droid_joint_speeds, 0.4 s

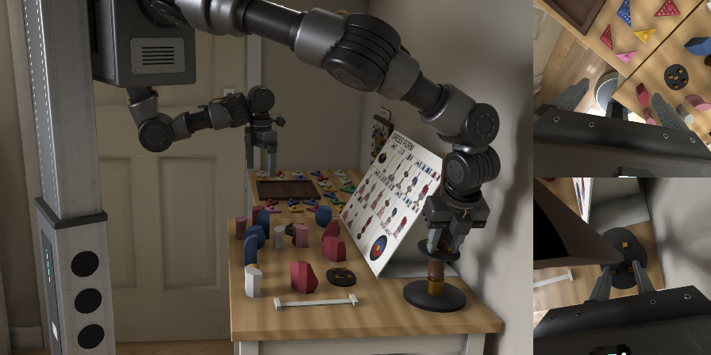R joints 59 65 -92 55 -48 30 24, 473 -593 126, 20 37 -90, 88 -48 0, 37. L joints 14 -5 -28 99 6 -114 23, 451 74 141, 0 0 -100, 0 -100 0, 110. Torso joints 887. Base. Camera -397 -1294 556, 52 81 -26, 84 -53 1

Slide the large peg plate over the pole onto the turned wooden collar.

[-0.06, -0.06, 0.00, -0.11, 0.05, 0.04, 0.00, 0.75, 0.00, 0.00, 0.00, -0.01, 0.00, 0.00, 0.00, 0.00, 0.000, 0.000, 0.000, 0.000]
